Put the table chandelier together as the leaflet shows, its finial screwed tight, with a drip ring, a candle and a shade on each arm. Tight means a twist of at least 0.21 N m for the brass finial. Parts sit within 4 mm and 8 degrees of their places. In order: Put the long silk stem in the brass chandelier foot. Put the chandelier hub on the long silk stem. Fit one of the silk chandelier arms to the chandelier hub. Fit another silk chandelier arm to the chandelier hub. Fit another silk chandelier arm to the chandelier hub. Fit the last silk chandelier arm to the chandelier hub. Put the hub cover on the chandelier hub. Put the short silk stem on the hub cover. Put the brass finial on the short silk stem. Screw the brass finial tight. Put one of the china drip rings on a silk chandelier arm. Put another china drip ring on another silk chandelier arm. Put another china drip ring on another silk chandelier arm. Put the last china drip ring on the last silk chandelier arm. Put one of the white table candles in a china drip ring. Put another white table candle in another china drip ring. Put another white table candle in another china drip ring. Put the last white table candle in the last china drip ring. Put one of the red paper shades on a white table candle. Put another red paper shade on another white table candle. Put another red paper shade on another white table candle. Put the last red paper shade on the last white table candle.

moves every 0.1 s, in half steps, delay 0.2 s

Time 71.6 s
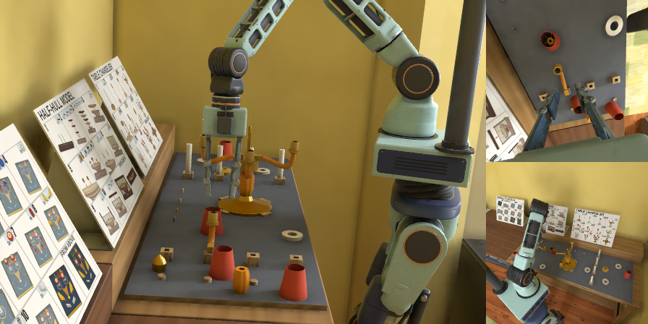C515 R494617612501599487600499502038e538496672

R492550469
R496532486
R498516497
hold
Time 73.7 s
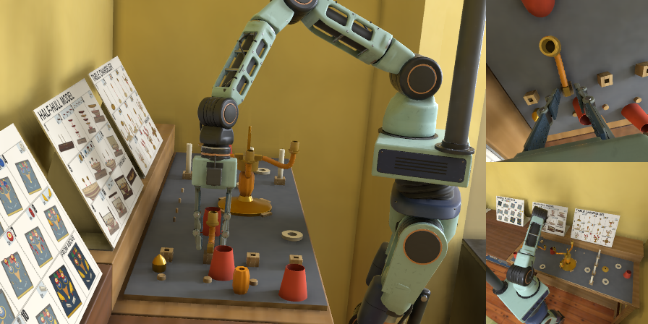C515 R491639602500599484600500501026e530510664

hold
hold
hold
hold
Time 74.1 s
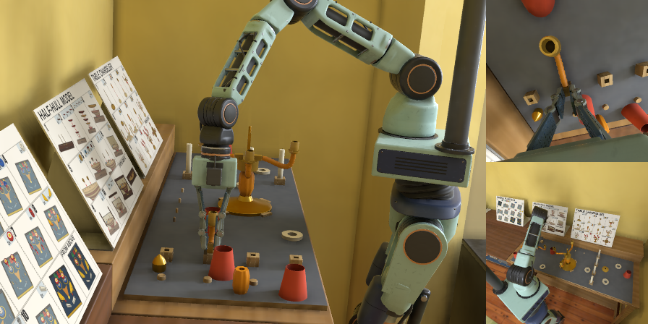C515 R491639602500599484600500501013e530510664

hold
R500488500
R500474500
R500458500
R500448504
R500434519
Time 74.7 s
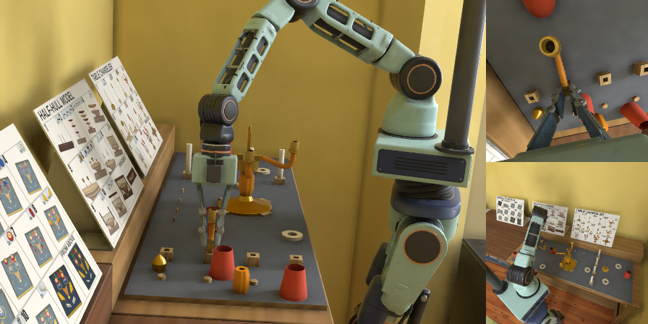C515 R491635602500599484600500501013e531506665

R504424536500500500500
R506424558
R508430576502500499500
R509440584
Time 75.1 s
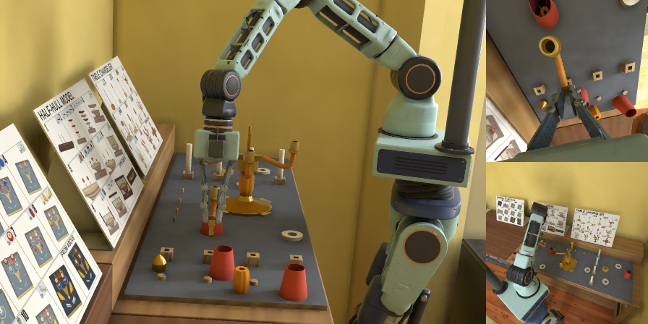C515 R491620607499599484600501501013e538495673

R511448591503500498500
R511456595e543468560
R510460598503500498500e542472558
R510464601
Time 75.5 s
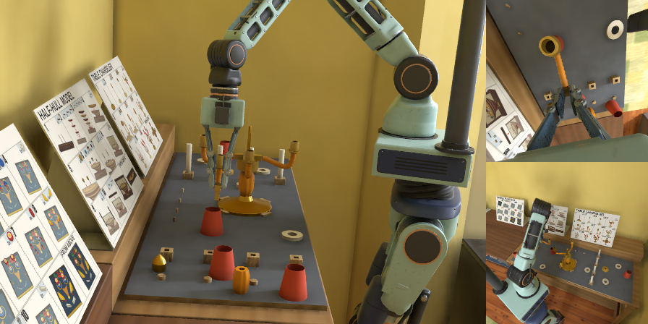C515 R493607627499599485600501501013e548486686

R510468601
R511472602503500498500
R510476601
R510480601
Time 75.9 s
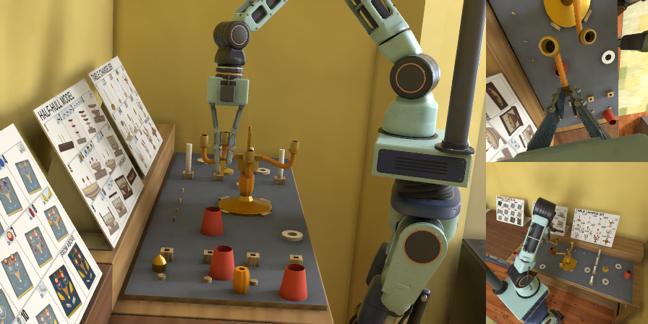C515 R495599649499599486600501501013e558480697

R512482604503500501500
R511486607504500500500
R511490607
R512498604
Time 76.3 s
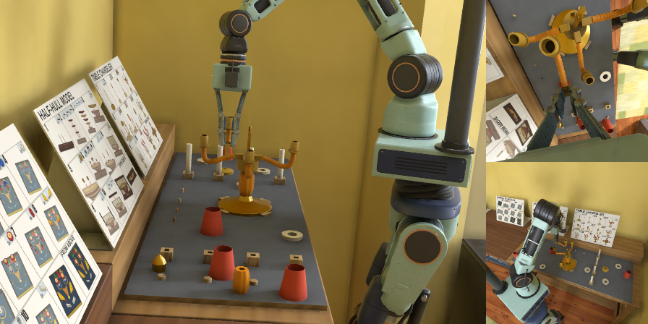C515 R497595672499599488600501501013e568477705

R511504602
R509514592503500501500
R508526580
R506530551
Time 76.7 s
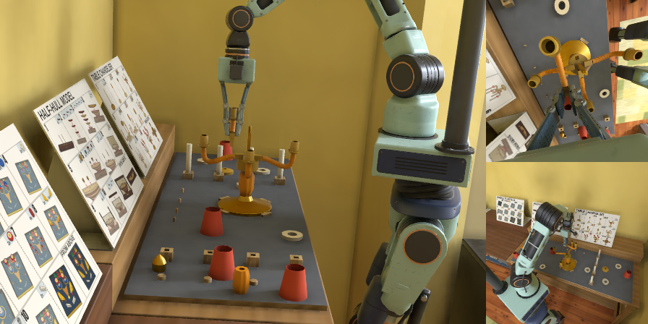C515 R499595694500599489600500501013e572478713

R502526522
R500514504
R500504500502500499500
hold
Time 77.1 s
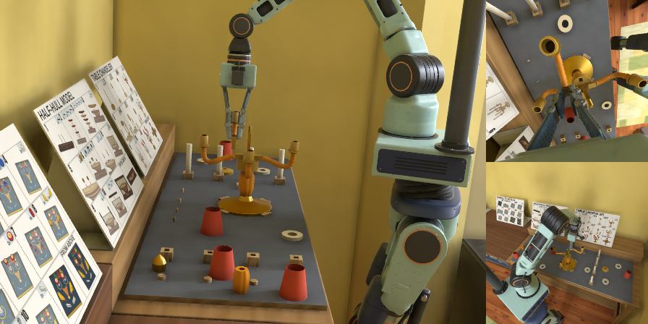C515 R500601704500599489600500501013e572480716

hold
hold
R509502499
R521504499503500501500
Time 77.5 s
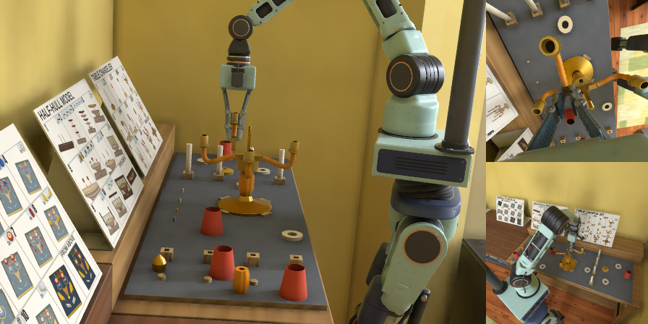C515 R499601704500600490600500501013e571481716

R534506497
R546510497503500501500
R538510497503500501500
R525506498
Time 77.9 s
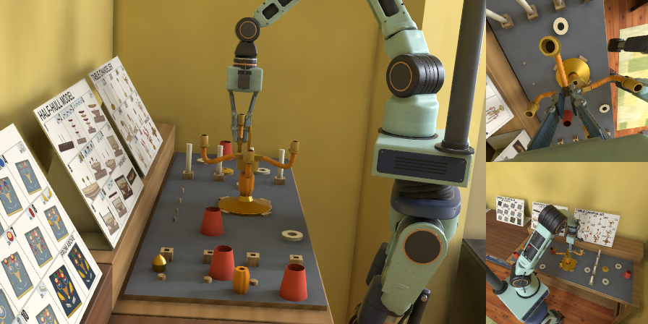C515 R508603703499600492600501501013e575477714

R512506500
R503508501
R500510500
R500510500
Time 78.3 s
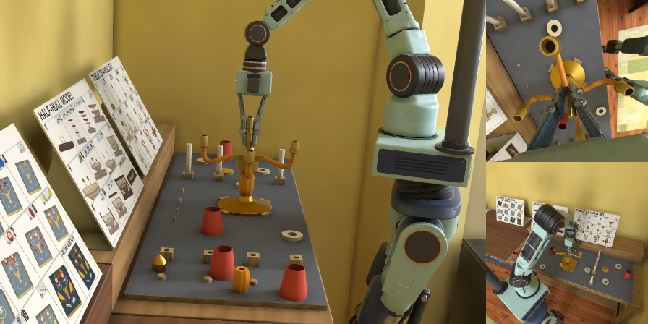C515 R510604703499600493600501501013e576476714

R500510500
R500508500
R500506500
R500502500
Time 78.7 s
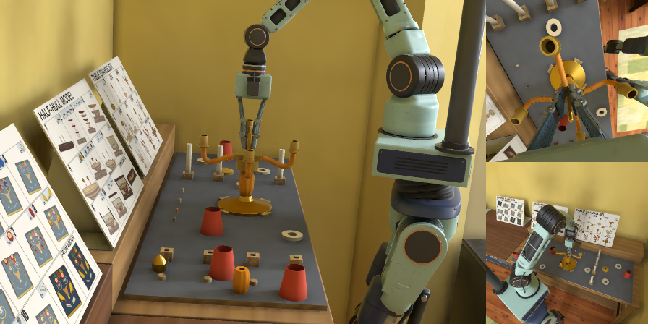C515 R510606703499600493600501501013e575477714

hold
hold
R500504500
R500510500
R500514500
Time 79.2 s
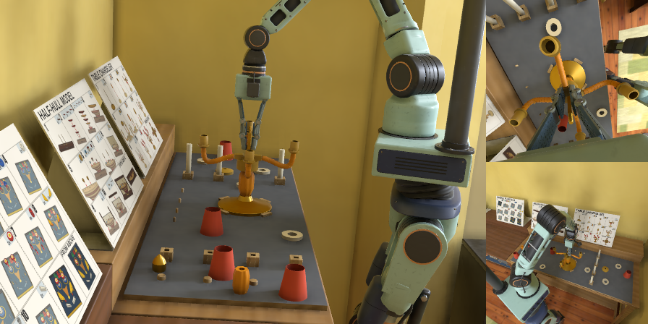C515 R510607703499600493600501501013e575478714

R500514500
R500514500
R500512500
R500508500
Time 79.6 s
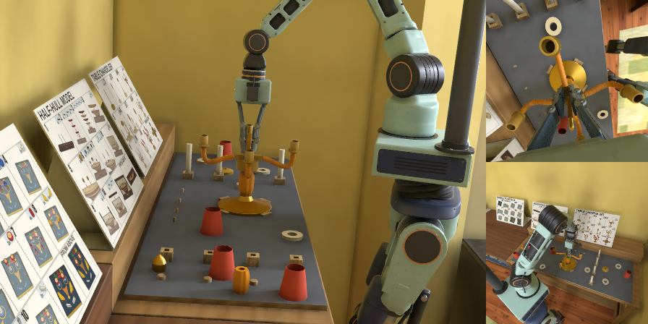C515 R510610703499600493600501501013e573479715

hold
hold
R500502500500500500517
hold
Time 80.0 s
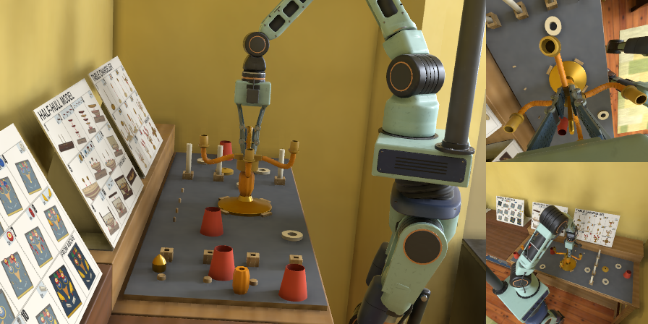C515 R510611704499600493600501501013e573479716

hold
hold
hold
hold
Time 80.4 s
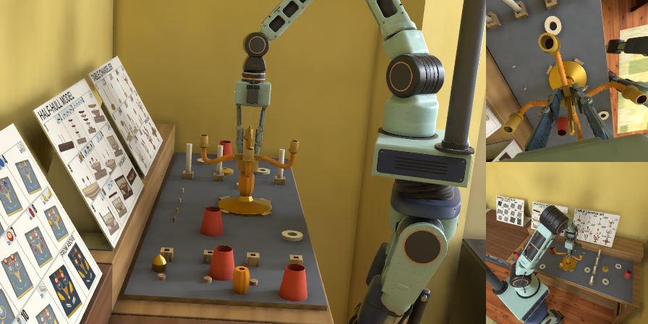C515 R510611704499600492600501501030e573479716

R500488500e508496502
R498470501e519490497
R499446506e530480488
R498426511500504500540
R494418532502508499540
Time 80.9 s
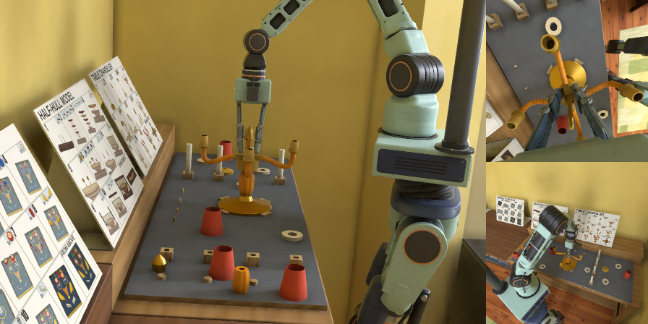C515 R510606704499600493600501501030e577477714

R490422554502512499540
R486448578502516499540
R482474595502518499534
R480500603502518499500
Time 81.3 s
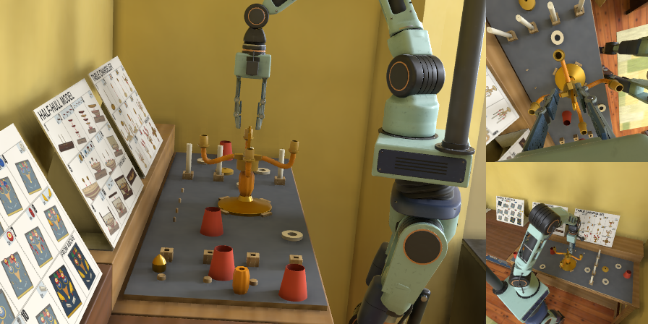C515 R508589712498600494600501494054e583473712

R480518603502518499500
R481532600502518499500
R482542597504518500500
R484550593504518500500
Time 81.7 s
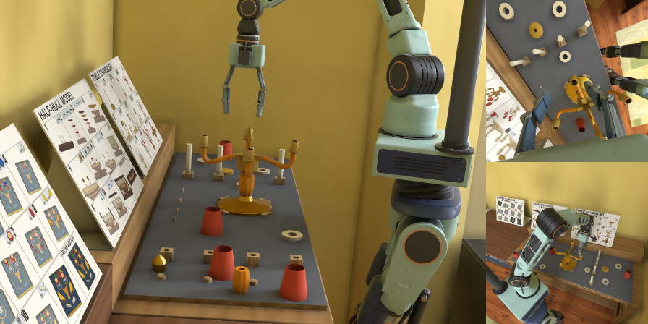C515 R502591737499600495598500478081e579480722

R483554589504518500500
R483560585504518500500
R483566582504518500500
R484572579503518501500
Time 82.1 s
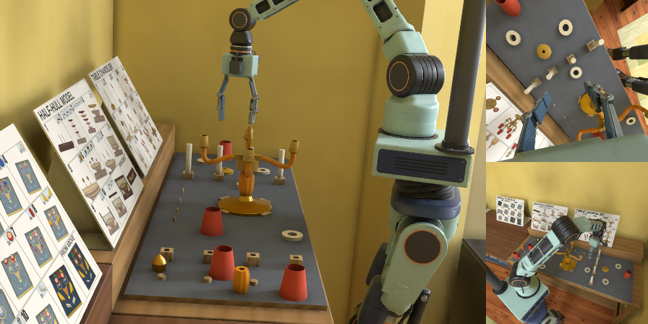C515 R499601755500600497594499467081e572492732

R485576574503516501500
R487580568506516501500e474570533
R488584560506516501500e474574531
R491586546504512500500
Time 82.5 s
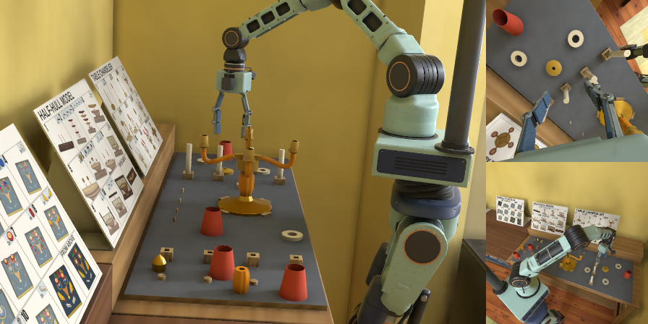C515 R495617771500600498589499455081e565508740

R492580531503508501500
R494558516
R497538507503502501500
R498516501
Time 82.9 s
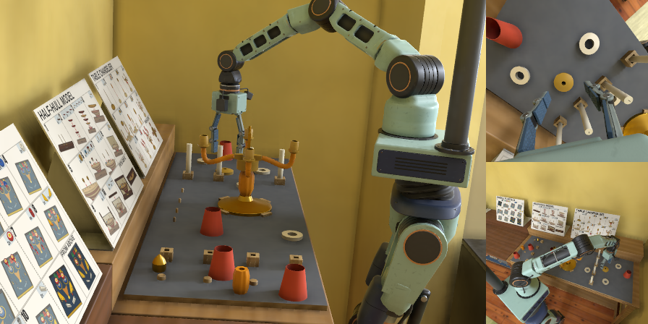C515 R494634781501600499585499447081e560522744

hold
R500500500
hold
hold
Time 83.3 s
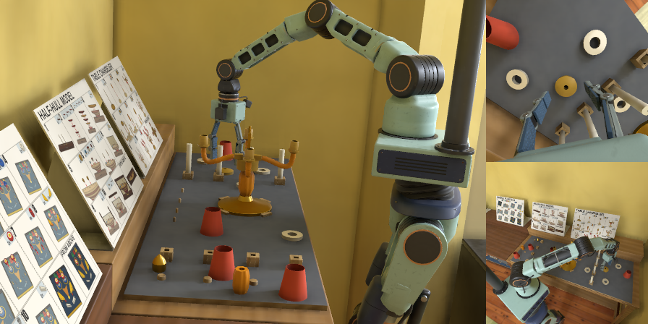C515 R493638781500600500585500447081e559523744

R500508500
R500516500
R498526501498500501500
R497532502
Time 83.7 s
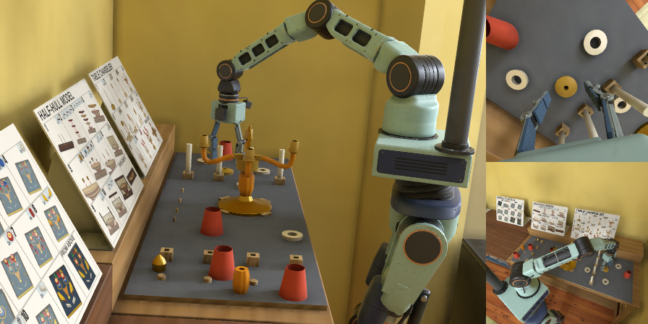C515 R493639781500600500585500447081e559524744

R498528504501500502500
R500520500
R500510500
hold
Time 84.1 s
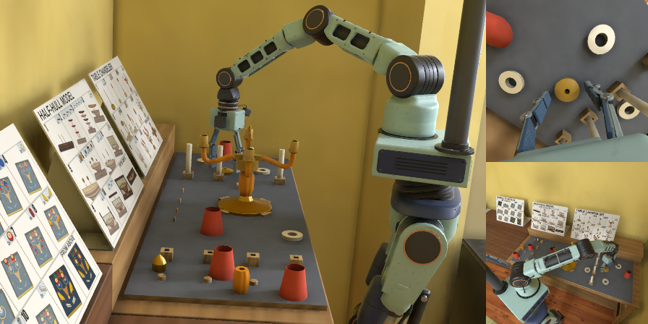C515 R493645781500600500585500447081e558528745

hold
R500500500500500500467
hold
hold
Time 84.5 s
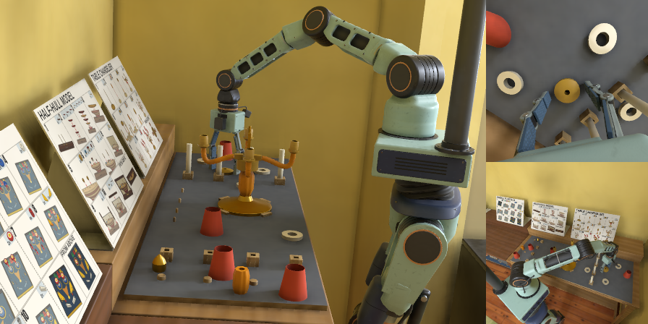C515 R493646781500600500585500447080e558529745

hold
hold
hold
hold
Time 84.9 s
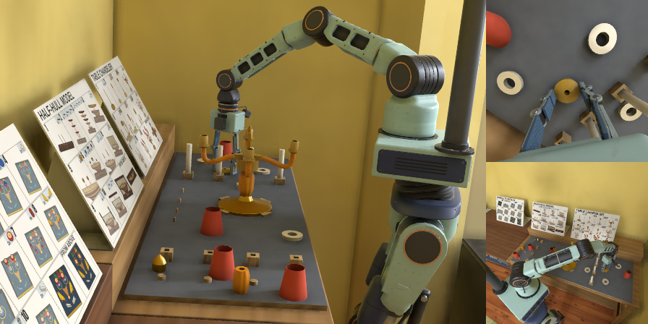C515 R493646781500600500585500447055e558529745

hold
R500486500500500500490
R500470500
R500448500
R502430499
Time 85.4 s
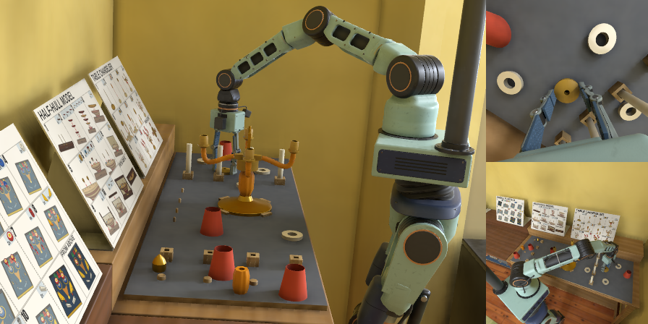C515 R493643781499600500585500447055e558526745

R502412492
R501402483499502498500
R501398468499504498500
R504404455
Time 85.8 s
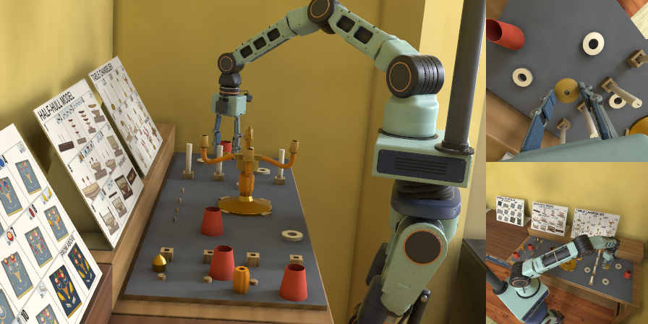C515 R493627780499600500585501447055e562514741

R504412440500504500500
R505420430499506498500e525434465
R505428419e525438461
R507438415497504499500
